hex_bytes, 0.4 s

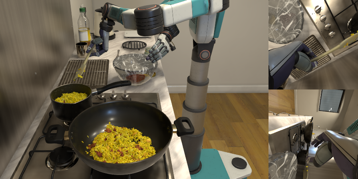R 77 439 1107, -76 52 -38, 32 -21 -92, 45, tips 15 18 122, 21 77 123, 4 77 123, -12 77 120, -28 79 107. L -217 435 1177, -86 49 -11, -49 -87 -6, 3, tips 15 -39 122, 23 -57 122, 6 -56 122, -8 -29 64, -17 -31 56. Camera 1514, 0 48 88, 100 0 0

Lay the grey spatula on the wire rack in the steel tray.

8008008008008008008428008008008008008008008008008008008008008008003C46549629FE6F5B23FFF800800800800800800800800800800800800800800800
